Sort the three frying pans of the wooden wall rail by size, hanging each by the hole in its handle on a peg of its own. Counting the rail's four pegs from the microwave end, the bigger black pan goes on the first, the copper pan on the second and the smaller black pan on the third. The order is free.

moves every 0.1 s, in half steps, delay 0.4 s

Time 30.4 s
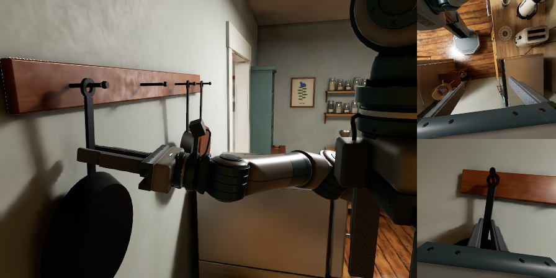C511 R443528379402483511511500599021e579555419 L538552306500600500473500404128e592525254

hold
R503502502500500500500
R505500498
R524500495
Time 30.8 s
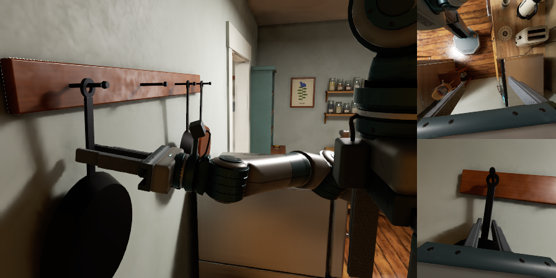C511 R443528379402482511511500599044e579555420 L538552306500600500473500404128e592525254

R547498490
R574496491e517462547
R591494498
R589492525
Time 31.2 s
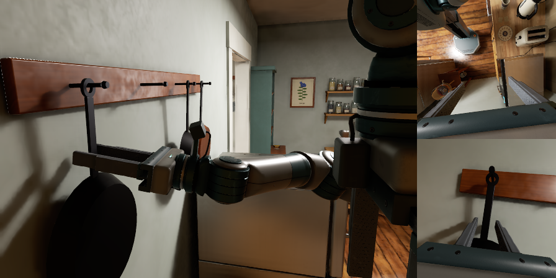C511 R443528379402482511511500599051e579555420 L538552306500600500473500404128e592525254

R578492558499502497500
R560490601499504497500
R550488631499504497500e537476617
R544488654499506497500e544480626
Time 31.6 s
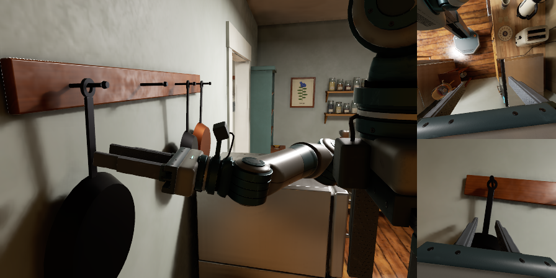C511 R455528377402482511511500599051e581549428 L538552306500600500473500404128e592525254

R546486662e552486628
R549484661499506497500e555494625
R550484659499504497500e560500621
R548484658499504497500e564502614
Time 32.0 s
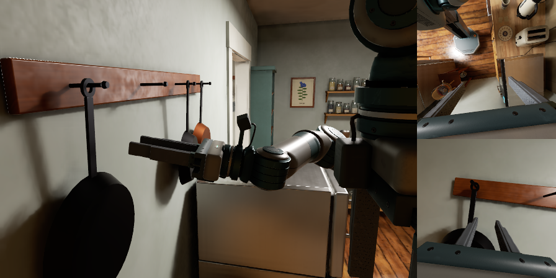C511 R465527394402483513513500599051e587543447 L538552306500600500473500404128e592525254

R548486658499504497500e569508610
R548488658499506497500e570512604
R547488660e573516599
R547486660499506497500e575518591
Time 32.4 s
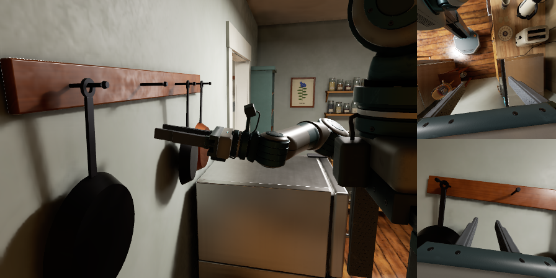C511 R473525422402484516516500599051e597541469 L538552306500600500473500404128e592525254

R549486661e578520585
R549486657499504497500e578522578
R548486658499504497500e576522573
R549486657499506497500e574524565
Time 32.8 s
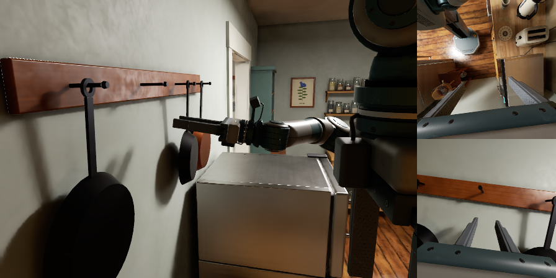C511 R480523450403486518519500598051e610542489 L538552306500600500473500404128e592525254

R548488658e571524556
R548488656499504497500e568524550
R547486657499504497500e566520542
R549486657499506497500e560516536
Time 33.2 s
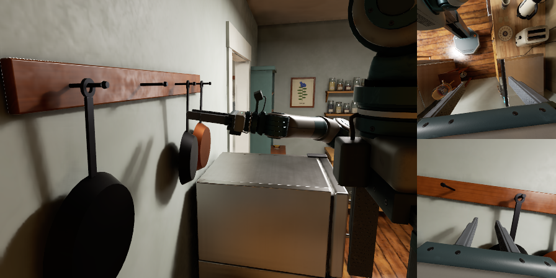C511 R487521474403487521521500598051e625546503 L538552306500600500473500404128e592525254

R549486657e557514530
R548486656498506499500e552508522
R547486653498504499500
R546488643499504497500
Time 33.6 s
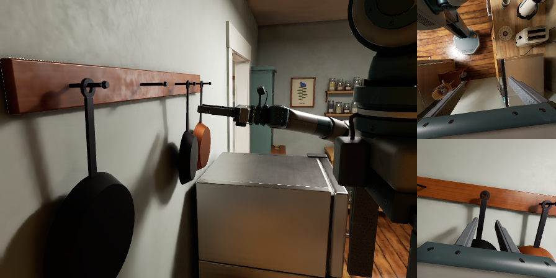C511 R496519505403489523524500597051e638550513 L538552306500600500473500404128e592525254

R541486627499504497500
R533488597
R524490567500504500500
R514494536
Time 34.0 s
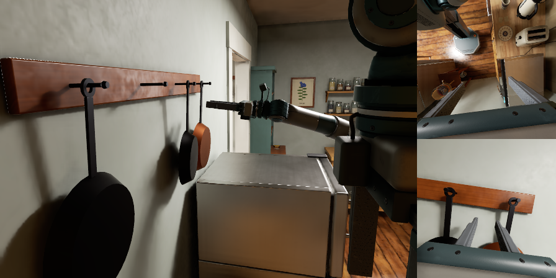C511 R503517530404490526526500597051e649551518 L538552306500600500473500404128e592525254

hold
hold
hold
hold
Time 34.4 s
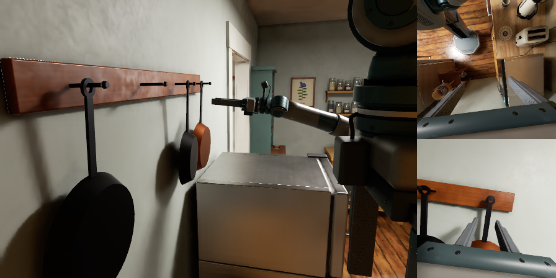C511 R509516550404491528528500596051e653551519 L538552307500600500473500404128e592525254

hold
hold
R503498495
R499498493
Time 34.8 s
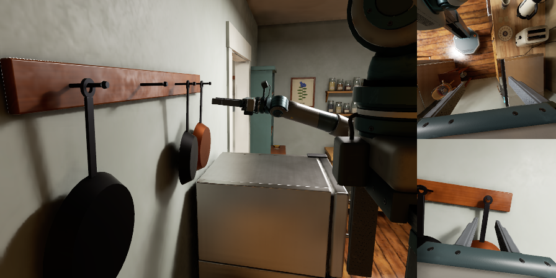C511 R509516551405491528528500596051e653551519 L538552306500600500473500404128e592525254

R499500490
hold
R501498494
hold
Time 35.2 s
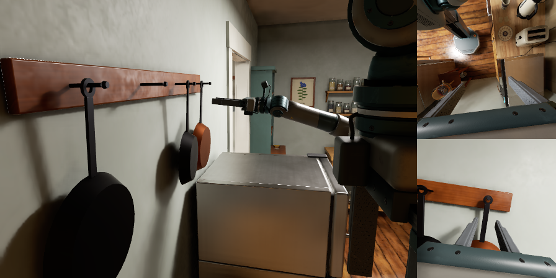C511 R509516551405491528528500596051e653551519 L538552307500600500473500404128e592525254

hold
R489494503
R473490508
R452488512e434498479
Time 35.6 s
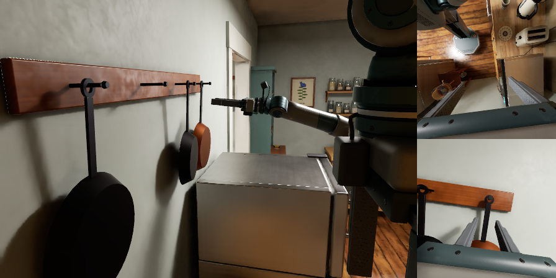C511 R508516550405491528528500596051e653551519 L538552306500600500473500404128e592525254

R442490513e420504475
R439494514
R446494515
R455494514
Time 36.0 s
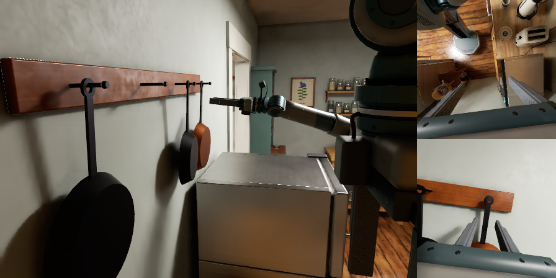C511 R506515551404491528528500596051e650550518 L538552307500600500473500404128e592525254

R466494511
R480496507
hold
hold
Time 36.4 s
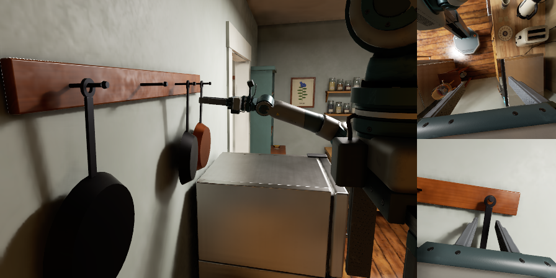C511 R495514554404492528528500596051e638551514 L538552306500600500473500404128e592525254

hold
hold
hold
R503498495500500500460
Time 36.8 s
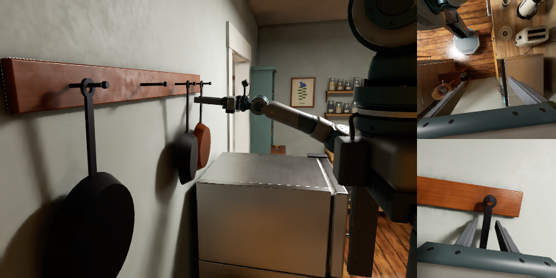C511 R490514556404491528528500596051e630552511 L538552306500600500473500404128e592525254

R503498495500500500460
R505498496500500500460
R505498498500500500480
hold
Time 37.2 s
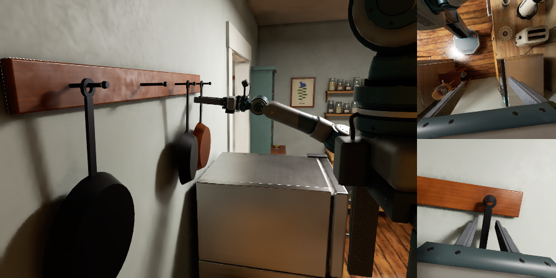C511 R490514556404491528528500596051e630552511 L538552306500600500473500404128e592525254

R505494496
R505488496
R511488492
R519488490
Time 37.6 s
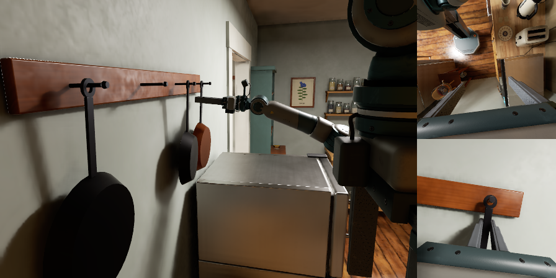C511 R490514556404491528528500596020e630552511 L538552306500600500473500404128e592525254

R527488488
R528488486
R523488488
hold
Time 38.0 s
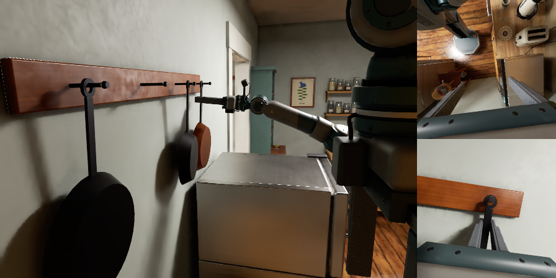C511 R490514556404492528528500596020e630552511 L538552307500600500473500404128e592525254

hold
R502492492
hold
R507490492
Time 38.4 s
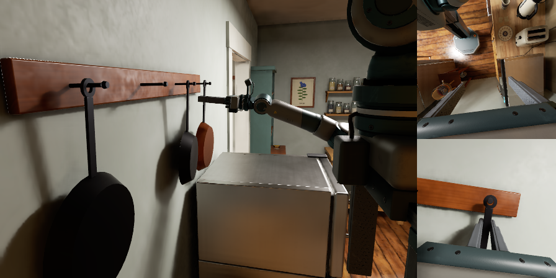C511 R494513555404492528528500596020e634551512 L538552307500600500473500404128e592525254

R515490490
R525490489
R531490485
R532492484
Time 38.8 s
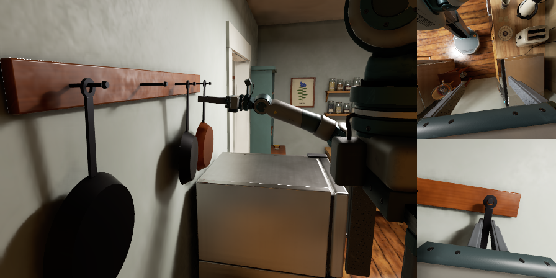C511 R493513555404492528528500596020e634551512 L538552307500600500473500404128e592525254

R530494483e525492505
R529496484
R532494484
R538494482
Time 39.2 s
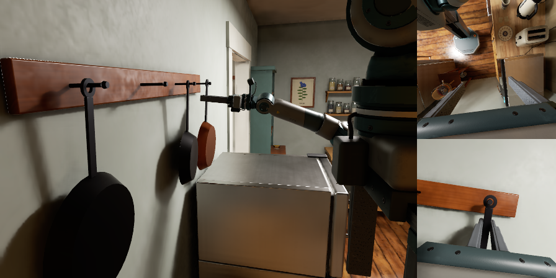C511 R497513554404492528528500596020e638550513 L538552307500600500473500404128e592525254

R552492477
R563494466
R553492447
R533492425
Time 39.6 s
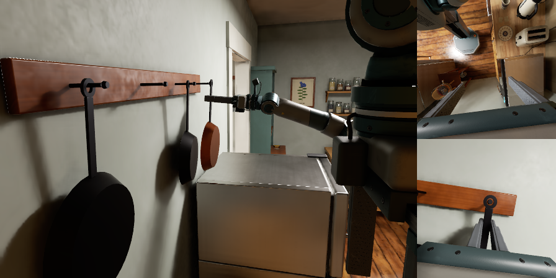C511 R501513553404492528528500596020e643549515 L538552307500600500473500404128e592525254

R501492400e497498498
R478494380e476490489
R466494366e460484482
R463494362e452482475
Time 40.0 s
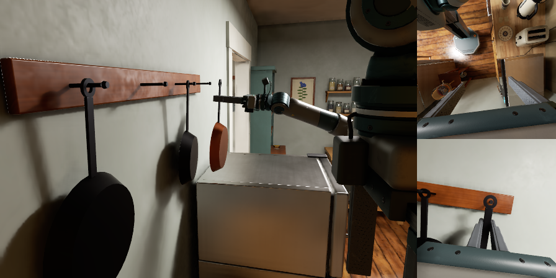C511 R510513547404492529529500596020e653551519 L538552307500600500473500404128e592525254

R468492362e448478471
R470492366e444474466
R470492366e442470460
R470492366e438468456
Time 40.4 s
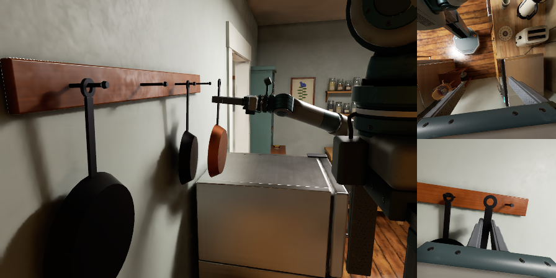C511 R507513527405492529529500596020e652550518 L538552307500600500473500404128e592525254

R467494367e434468449
R467494367e433468444
R466496366e431468438
R467494367e432468434
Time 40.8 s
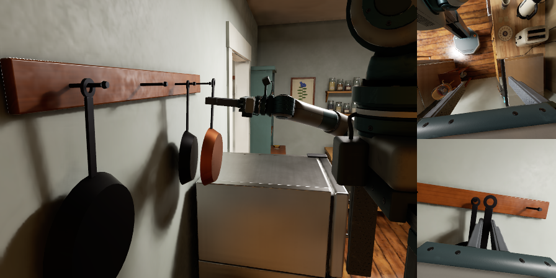C511 R501513504405491528529500596020e643545513 L538552307500600500473500404128e592525254

R469494368e430468428
R471492369e430470424
R471492369e432472418
R470494370e432476413
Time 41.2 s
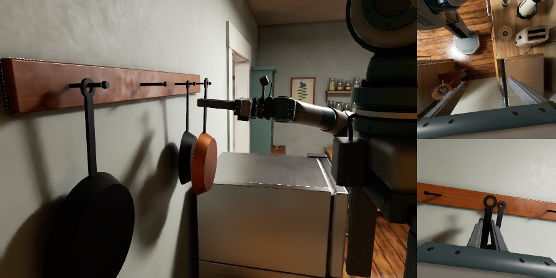C511 R494513481404491528528500596020e633540504 L538552306500600500473500404128e592525254

R471496376e436480414
R472496388e442484416
R470494414e447492427
R466494442e454500439
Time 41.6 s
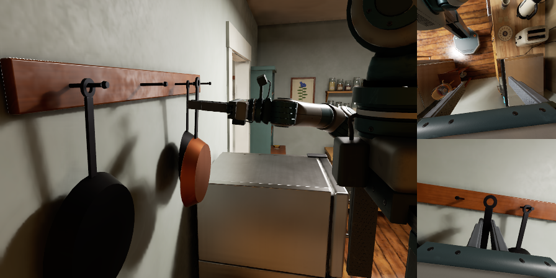C511 R487512458404491528528500596020e621534491 L538552306500600500473500404128e592525254

R465492473e460508457
R466494495e467512470
R477494508e478512483
R489494508e485510489
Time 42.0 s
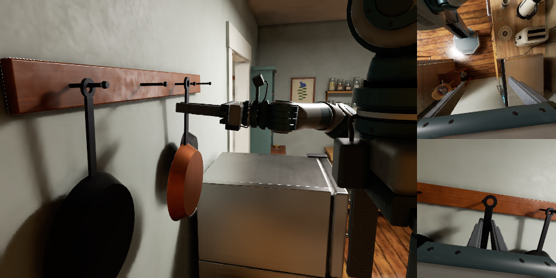C511 R481513439405491529529500596020e612530476 L538552306500600500473500404128e592525254

R500492504e491506492
R503494502e492504493
hold
hold
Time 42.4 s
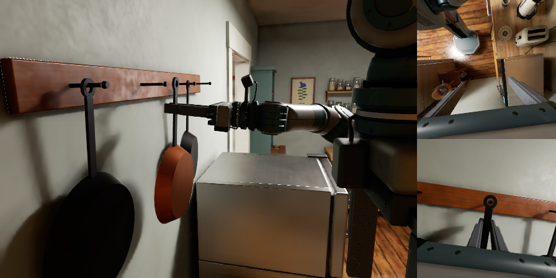C511 R474513437404491528528500596020e606531471 L538552306500600500473500404128e592525254

hold
hold
hold
hold
